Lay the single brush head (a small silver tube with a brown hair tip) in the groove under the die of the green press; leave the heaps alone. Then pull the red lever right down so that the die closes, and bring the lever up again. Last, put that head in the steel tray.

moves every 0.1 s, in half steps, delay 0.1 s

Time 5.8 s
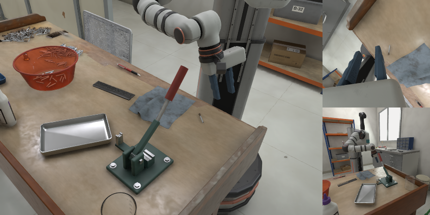C538 R549621413526595482410516459033e492570473

R460562550527530529500
R468550540522526524500
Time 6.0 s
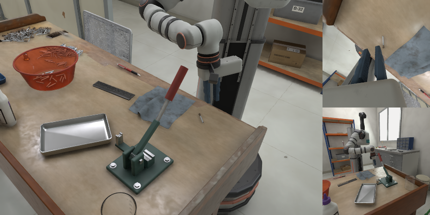C538 R543631420510599492404508474016e499578478

R476536530516520517500
R486522520509514512500
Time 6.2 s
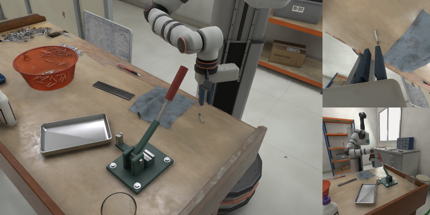C538 R540635424503600498402502482016e502580480

R494510508
R500502502
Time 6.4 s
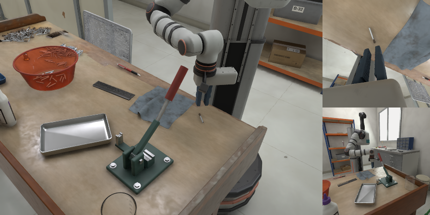C538 R539636425500600499401500485016e503581480

R502500500
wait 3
R504500499
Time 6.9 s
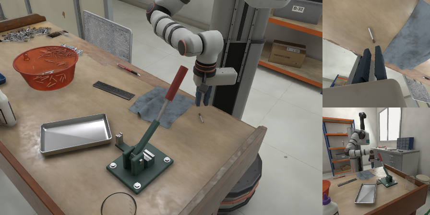C538 R539636425500600499401500485016e503581481

hold
hold
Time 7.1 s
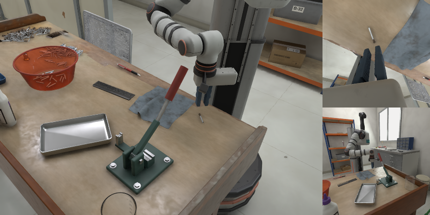C538 R539637425500600499401500485016e503581481

R502518500
R502536500502500500500
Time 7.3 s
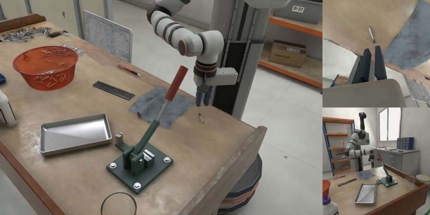C538 R539638425500600499401500485016e504582481

R504540499
R504534499
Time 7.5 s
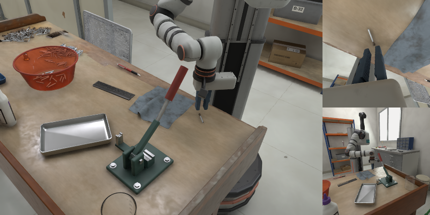C538 R539643425500600500401500485016e507585482

R502526500
R500516500
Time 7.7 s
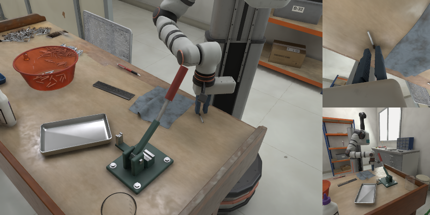C538 R539646425500600500401500485016e509586483

R504508499
R506502499
